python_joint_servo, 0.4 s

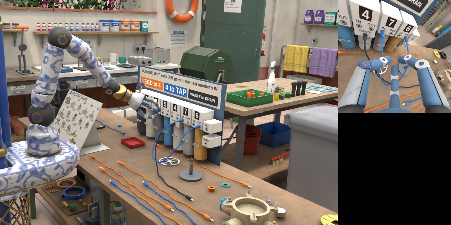R joints 41 10 34 133 44 -28 55, 565 -150 272, 77 -39 -50, -45 -89 0, 18, tips 0 -17 146, 15 8 146, -15 8 147. Torso joints 517. Base. Camera -481 -1533 741, 61 75 -26, 78 -62 4
arm.servo_j([0.722, 0.167, 0.591, 2.320, 0.763, -0.491, 0.953])
arm.gripper.move(0.018)
arm.move_thumb(0.000, -0.017, 0.146)
arm.move_index(0.015, 0.008, 0.146)
arm.move_middle(-0.015, 0.008, 0.147)
torso.move(0.517)
base.move(0.000, 0.000, 0.000)

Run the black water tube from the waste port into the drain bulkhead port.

arm.servo_j([0.781, 0.193, 0.544, 2.322, 0.925, -0.516, 1.197])
arm.move_middle(-0.015, 0.008, 0.146)
